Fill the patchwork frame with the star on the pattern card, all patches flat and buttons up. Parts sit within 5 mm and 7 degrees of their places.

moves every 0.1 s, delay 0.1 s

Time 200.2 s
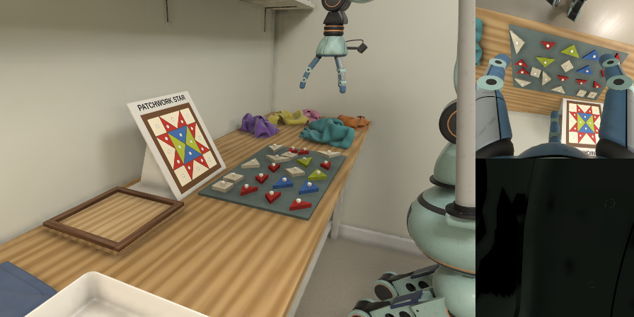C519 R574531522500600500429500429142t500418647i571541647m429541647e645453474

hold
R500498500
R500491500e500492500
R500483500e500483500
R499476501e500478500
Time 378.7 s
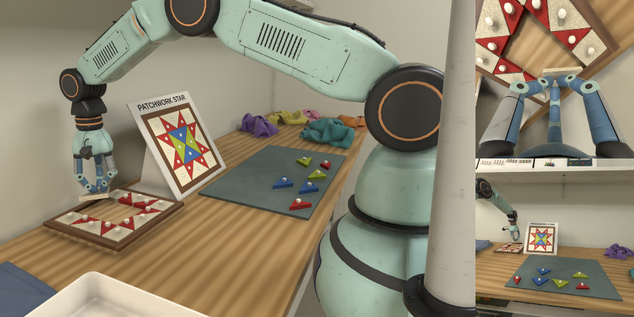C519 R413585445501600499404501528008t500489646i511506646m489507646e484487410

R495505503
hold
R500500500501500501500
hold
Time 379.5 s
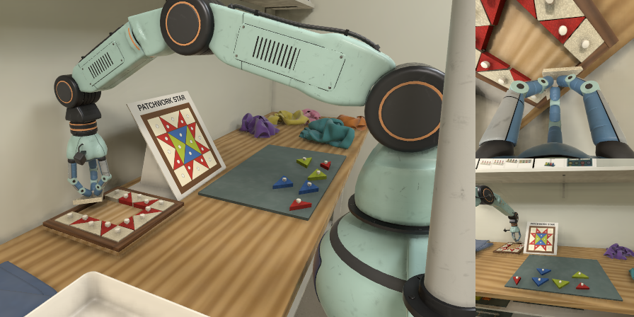C519 R409589447500600500404499528008t500489646i511506646m489507646e482493410

R499511500
R500509500
R499506501
R499505501
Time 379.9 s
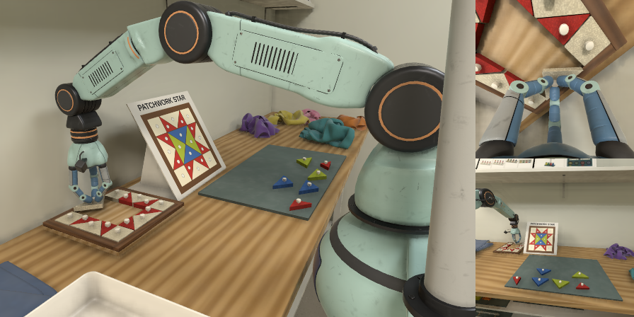C519 R409593447500600500404500527008t500489646i511506646m489506646e481496411

R499505501
R499503500
R499502500
hold
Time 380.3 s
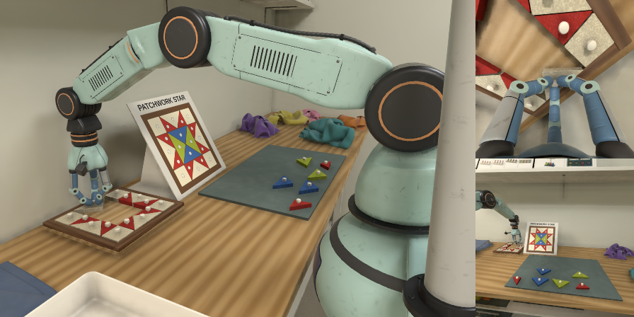C519 R409595447500600500404500527008t500489646i511506646m489506646e480498411

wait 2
Rm507497497
Rt500502499i497498498m503498498
Rt500499500i499500500m500499500
Rt500498500i502501500m498501500
Rt500496500i504502500m496502500
Rt500494500i505503500m495503500
Rt500493500
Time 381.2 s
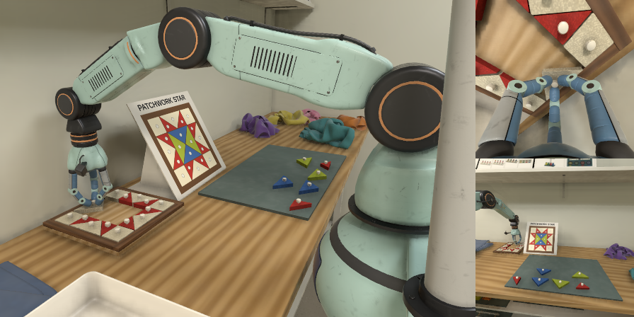C519 R408595447500600500404500527013t500486646i513507646m486507646e480499411

Rt500493501
Rt500495501
R500496500i502501501
R500488500i501501501
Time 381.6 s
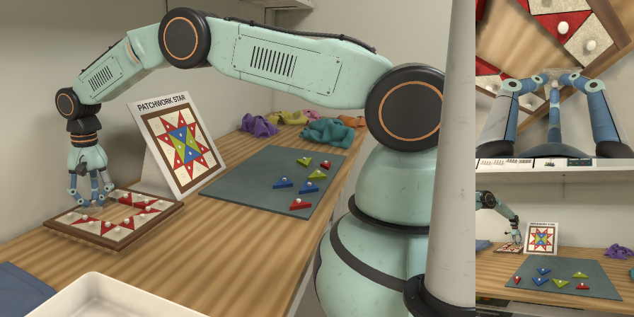C519 R409595447500600500404500527023t500480646i516509646m483509646e480499411

R503481499500501500500t500502499i497499499m503499499
R510479497500503500500t500507498i493496497m507496497
R521482493500507500500t500502499i498498499m502499499
R534485490500512500500t500504499i496497498m504498498
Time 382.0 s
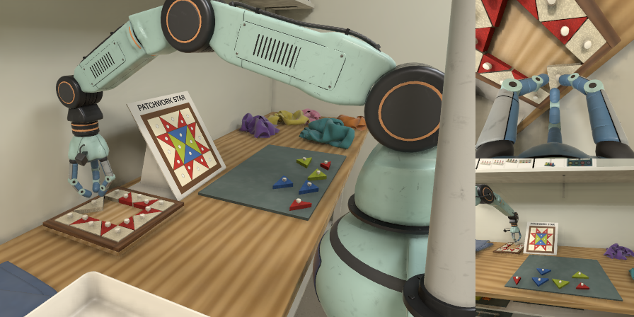C519 R411588446499600501405499530016t500482646i513508645m487507645e482492410

R548490490500516499500t500498501i504502502m496502502
R559495493499520499500m496502502
R565498499499522500500
R565499507499522499500
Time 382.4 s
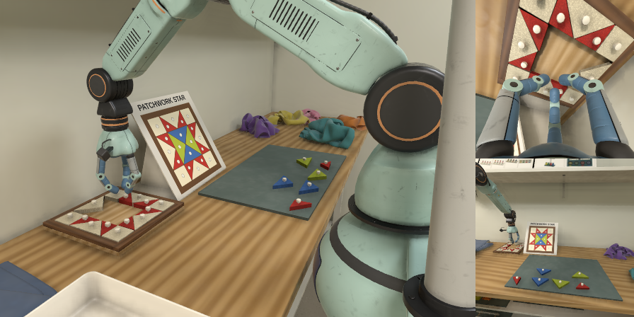C519 R433584442499600501416499554020t500481646i515508646m485509646e492471408

R564500514499522499500i501501500
R562500520500522499500
R562500526500522499500
R559500530500522499500
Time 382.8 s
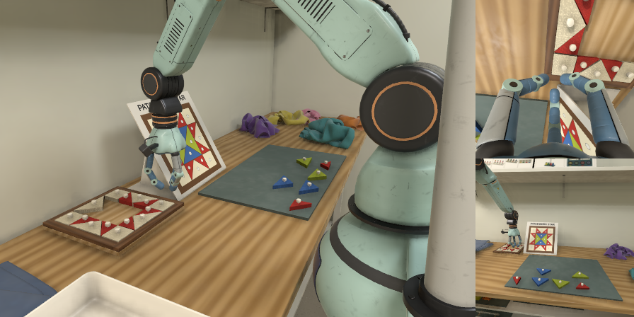C519 R460584448499600501438499578022t500481646i516509647m484509646e505458411

R557501533500522499500
R554500535500521499500
R553500537500522499500
R554500540500523499500
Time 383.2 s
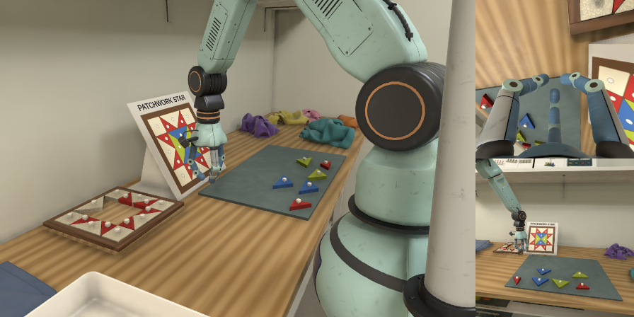C519 R485584462499600500466500594022t500481646i516509647m484509646e517453418

R552500541500522499500
R551500541500521499500
R551500542501522499500
R551501543501522499500
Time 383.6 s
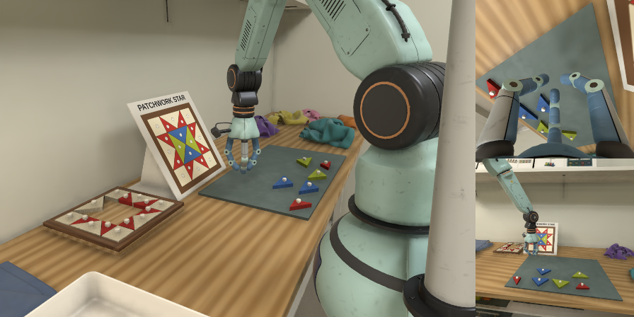C519 R508584479500600500499500600022t500481646i516509647m484509646e528453428

R550500543501522500500
R550500542500522500500
R551500542500522499500
R551501541500522499500
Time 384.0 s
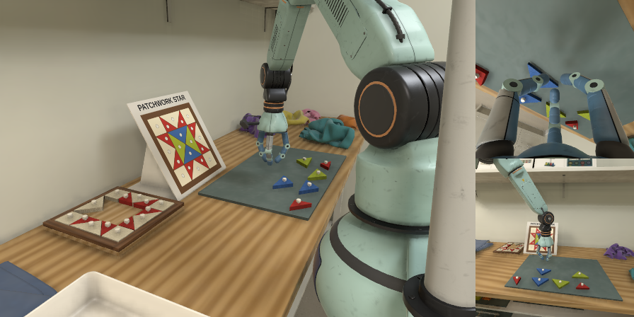C519 R531584497499600499532501595022t500481646i516509647m484509646e539457437

R550501539501521499500
R553500540501522499500
R554500538501522499500
R556500536501522499500
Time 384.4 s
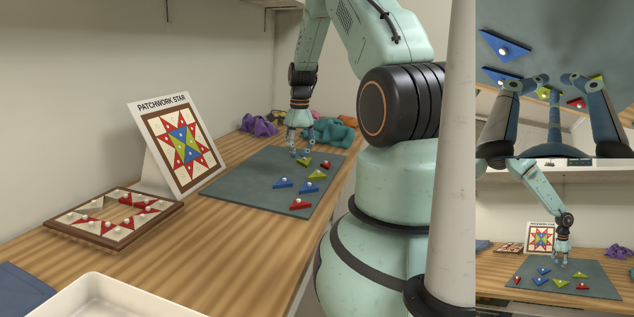C519 R554584514500600500561501579022t500481646i516509647m484509646e551464447

R554501532501521499500
R547503525501518500500
R537506518501514500500
R524510511500508499500
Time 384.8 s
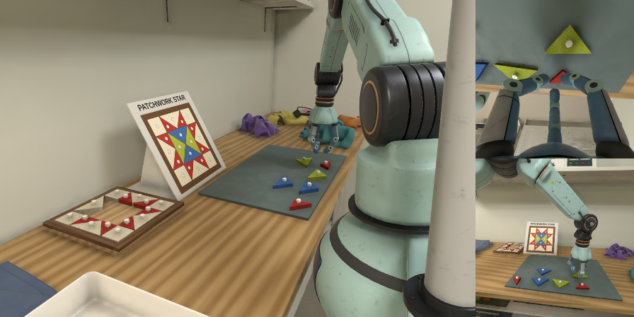C519 R577585526499600500581501558022t500481646i516509647m484509646e564473454

R513510505500504499500
R504506502
hold
hold
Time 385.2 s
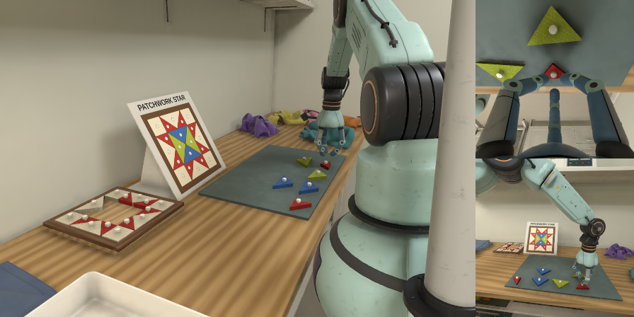C519 R581588528500600500584500554022t500481646i516509647m484509646e568478456

R500500500
R500504500
R500510499
R499514498
